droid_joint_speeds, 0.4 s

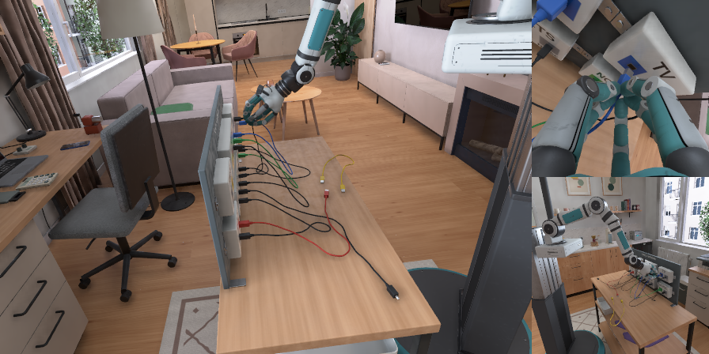R joints 2 63 94 -43 -34 115, 767 75 1028, 71 36 -61, 40 -91 -7, 9, tips 0 -12 146, 12 -4 145, 7 10 145, -7 12 146, -12 -5 146. Torso joints 943. Base. Camera 145 1029 1410, 45 -75 -48, -88 -47 -9

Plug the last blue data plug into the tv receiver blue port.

[0.00, 0.00, 0.00, 0.00, 0.00, 0.00, 1.00, 0.000, 0.000, 0.000, 0.000, 0.000, 0.000, 0.000, 0.000, 0.000, 0.000, 0.000, 0.000, 0.000, 0.000, 0.000, 0.000, 0.000, 0.000, 0.000]
